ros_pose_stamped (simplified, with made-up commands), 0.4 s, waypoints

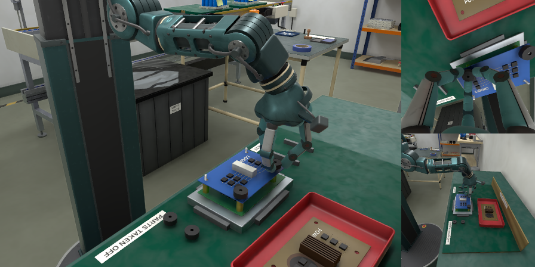R 465 181 85, -2 0 -100, -62 -79 1, 20, tips 0 -18 152, 16 9 152, -16 9 152. Base. Camera 849 -243 428, -75 49 -46, 55 84 0
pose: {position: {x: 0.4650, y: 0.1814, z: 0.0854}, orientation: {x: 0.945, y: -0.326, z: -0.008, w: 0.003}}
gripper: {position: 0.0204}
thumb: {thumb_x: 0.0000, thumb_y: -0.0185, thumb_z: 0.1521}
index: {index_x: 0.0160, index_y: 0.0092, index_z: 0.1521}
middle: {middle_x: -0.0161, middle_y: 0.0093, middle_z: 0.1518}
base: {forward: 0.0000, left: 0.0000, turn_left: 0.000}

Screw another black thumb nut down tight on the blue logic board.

pose: {position: {x: 0.4646, y: 0.1812, z: 0.0858}, orientation: {x: 0.943, y: -0.332, z: 0.001, w: 0.000}}
gripper: {position: 0.0276}
thumb: {thumb_x: 0.0000, thumb_y: -0.0228, thumb_z: 0.1523}
index: {index_x: 0.0202, index_y: 0.0114, index_z: 0.1523}
middle: {middle_x: -0.0201, middle_y: 0.0114, middle_z: 0.1520}
base: {forward: -0.0001, left: 0.0000, turn_left: 0.000}
